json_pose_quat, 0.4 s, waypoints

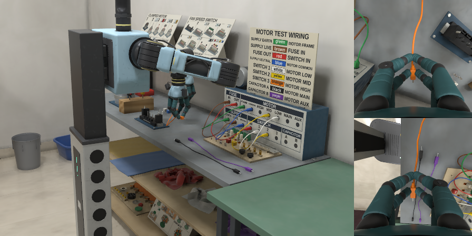R 281 -36 944, 0 0 -100, 98 18 0, 0, tips 18 -3 131, 19 7 132, -19 11 131, -19 -11 130. L 441 201 944, 0 0 -100, -57 82 0, 0, tips 19 4 131, 19 -6 132, -19 -10 131, -19 11 131. Base. Camera -537 -1624 1437, 44 86 -27, 89 -45 1
{"right": {"position": [0.281, -0.036, 0.944], "rotation": [0.001, -0.641, -0.767, 0.000], "gripper": 0.000, "thumb": [0.018, -0.003, 0.131], "index": [0.019, 0.007, 0.132], "middle": [-0.019, 0.011, 0.131], "ring": [-0.019, -0.011, 0.130]}, "left": {"position": [0.441, 0.201, 0.944], "rotation": [0.001, -0.297, 0.955, 0.002], "gripper": 0.000, "thumb": [0.019, 0.004, 0.131], "index": [0.019, -0.006, 0.132], "middle": [-0.019, -0.010, 0.131], "ring": [-0.019, 0.011, 0.131]}, "base": [0.000, 0.000, 0.000]}

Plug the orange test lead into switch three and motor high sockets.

{"right": {"position": [0.370, -0.082, 0.984], "rotation": [0.000, -0.357, -0.934, 0.001], "thumb": [0.018, 0.024, 0.113], "index": [0.019, -0.032, 0.101], "middle": [-0.019, -0.026, 0.104], "ring": [-0.019, 0.026, 0.105]}, "left": {"position": [0.445, 0.121, 0.984], "rotation": [0.000, -0.156, 0.988, 0.002], "thumb": [0.019, -0.023, 0.113], "index": [0.019, 0.033, 0.101], "middle": [-0.019, 0.026, 0.105], "ring": [-0.019, -0.026, 0.105]}}
